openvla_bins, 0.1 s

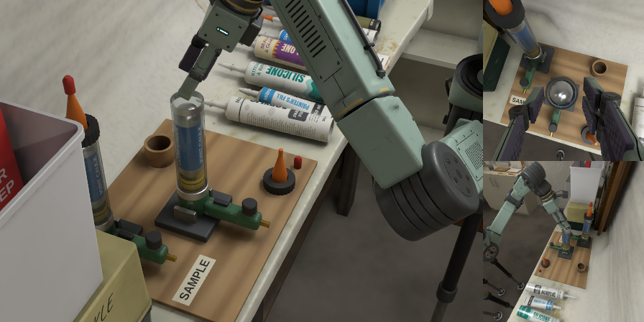R -73 -125 1000, -45 61 65, 15 -67 73, 49. Base. Camera 877, 0 -74 -67

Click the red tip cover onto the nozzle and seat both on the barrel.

143 133 137 132 129 115 69 128 128 128
